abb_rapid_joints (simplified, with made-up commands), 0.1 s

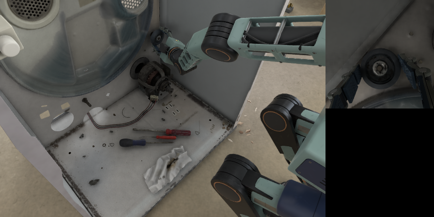R joints -3 109 -32 49 40 -42 -45, 791 -241 310, 87 -43 -24, 5 57 -82, 74. Torso joints 19. Camera 147 470 1020, 40 -46 -79, -75 -66 0
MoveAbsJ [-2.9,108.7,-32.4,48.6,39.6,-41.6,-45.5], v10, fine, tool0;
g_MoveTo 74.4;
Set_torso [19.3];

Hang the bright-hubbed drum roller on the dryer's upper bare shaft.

MoveAbsJ [-1.7,109.7,-32.4,44.3,41.2,-39.3,-48.2], v200, fine, tool0;
g_MoveTo 65.3;
